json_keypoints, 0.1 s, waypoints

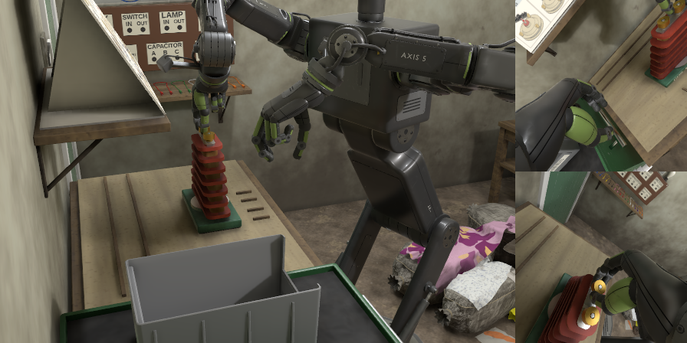R 457 -86 218, 1 -2 -100, -39 -92 1, 17, tips 18 33 123, 25 64 125, 7 67 125, -10 43 56, -22 42 51. L 476 217 253, -1 0 -100, -82 58 0, 35, tips 15 -22 125, 24 -72 125, 6 -72 125, -10 -40 66, -21 -39 60. Base. Camera 1092 956 630, -55 -73 -40, -80 61 -1
{"right": {"points": [456.6, -84.4, 337.6, 464.6, -69.2, 217.4, 449.8, -103.6, 217.9], "thumb": [17.9, 32.9, 123.5], "index": [24.8, 64.0, 124.9], "middle": [6.7, 66.8, 125.5], "ring": [-9.7, 43.3, 55.6], "little": [-22.0, 42.0, 50.6]}, "left": {"points": [477.0, 216.7, 373.4, 453.9, 232.4, 253.5, 498.7, 200.9, 253.2], "thumb": [14.9, -22.1, 124.8], "index": [23.7, -71.9, 125.4], "middle": [6.2, -71.8, 125.3], "ring": [-9.8, -40.3, 66.0], "little": [-21.0, -39.4, 59.6]}, "base": [0.0, 0.0, 0.000]}

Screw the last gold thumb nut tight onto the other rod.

{"right": {"points": [452.9, -83.9, 337.6, 462.0, -64.0, 217.3, 443.7, -107.1, 218.0], "thumb": [14.5, 26.3, 123.7], "index": [24.8, 69.2, 125.1], "middle": [7.0, 72.0, 125.6], "ring": [-9.7, 42.9, 56.6], "little": [-21.7, 42.0, 50.6]}, "left": {"points": [475.0, 218.3, 373.4, 452.0, 233.9, 253.4, 497.3, 201.8, 253.4], "thumb": [15.1, -22.1, 124.8], "index": [23.7, -71.4, 125.1], "middle": [6.0, -72.3, 125.0], "ring": [-9.9, -40.8, 65.4], "little": [-21.6, -39.5, 59.0]}, "base": [0.0, -0.3, 0.001]}
